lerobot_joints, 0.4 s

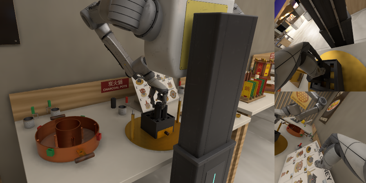R joints 65 89 -104 96 4 49 56, 544 -363 320, 11 41 -91, 24 88 42, 22, tips 14 24 134, 16 77 136, 7 46 80, -11 44 71. L joints 94 14 -129 116 -50 10 96, 210 -40 168, 0 -1 -100, 87 50 -1, 15, tips 15 -28 134, 16 -70 135, 7 -48 68, -11 -46 60. Torso joints 860. Base. Camera -475 583 577, 77 -54 -34, -57 -82 3
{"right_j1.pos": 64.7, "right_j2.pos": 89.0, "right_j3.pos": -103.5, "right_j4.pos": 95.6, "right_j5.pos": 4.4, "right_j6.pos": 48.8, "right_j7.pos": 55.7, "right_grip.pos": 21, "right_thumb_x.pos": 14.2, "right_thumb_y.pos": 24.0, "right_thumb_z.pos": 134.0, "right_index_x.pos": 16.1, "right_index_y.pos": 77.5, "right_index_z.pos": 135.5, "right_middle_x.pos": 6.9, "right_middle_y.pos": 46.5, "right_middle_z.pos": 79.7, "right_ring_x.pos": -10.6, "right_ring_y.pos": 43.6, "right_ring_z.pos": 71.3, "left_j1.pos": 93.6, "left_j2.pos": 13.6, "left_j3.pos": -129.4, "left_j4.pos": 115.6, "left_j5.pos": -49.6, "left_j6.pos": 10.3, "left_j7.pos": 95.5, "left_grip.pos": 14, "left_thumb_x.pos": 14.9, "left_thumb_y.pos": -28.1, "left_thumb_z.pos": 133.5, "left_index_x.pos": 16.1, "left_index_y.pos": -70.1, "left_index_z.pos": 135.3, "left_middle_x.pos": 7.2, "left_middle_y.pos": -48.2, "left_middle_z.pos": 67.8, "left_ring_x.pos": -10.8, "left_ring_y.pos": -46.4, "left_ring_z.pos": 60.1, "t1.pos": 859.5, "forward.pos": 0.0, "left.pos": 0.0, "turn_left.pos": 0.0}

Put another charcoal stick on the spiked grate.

{"right_j1.pos": 64.7, "right_j2.pos": 89.0, "right_j3.pos": -103.5, "right_j4.pos": 95.6, "right_j5.pos": 4.4, "right_j6.pos": 48.8, "right_j7.pos": 55.7, "right_grip.pos": 21, "right_thumb_x.pos": 14.2, "right_thumb_y.pos": 23.5, "right_thumb_z.pos": 133.9, "right_index_x.pos": 16.0, "right_index_y.pos": 76.4, "right_index_z.pos": 135.5, "right_middle_x.pos": 6.8, "right_middle_y.pos": 46.7, "right_middle_z.pos": 79.1, "right_ring_x.pos": -10.6, "right_ring_y.pos": 43.1, "right_ring_z.pos": 70.5, "left_j1.pos": 92.5, "left_j2.pos": 13.2, "left_j3.pos": -129.9, "left_j4.pos": 114.5, "left_j5.pos": -49.8, "left_j6.pos": 10.2, "left_j7.pos": 95.0, "left_grip.pos": 0, "left_thumb_x.pos": 13.9, "left_thumb_y.pos": -52.6, "left_thumb_z.pos": 125.6, "left_index_x.pos": 20.5, "left_index_y.pos": -46.9, "left_index_z.pos": 127.2, "left_middle_x.pos": 7.1, "left_middle_y.pos": -47.6, "left_middle_z.pos": 68.2, "left_ring_x.pos": -10.8, "left_ring_y.pos": -45.7, "left_ring_z.pos": 60.7, "t1.pos": 859.5, "forward.pos": -0.2, "left.pos": 0.0, "turn_left.pos": 0.0}
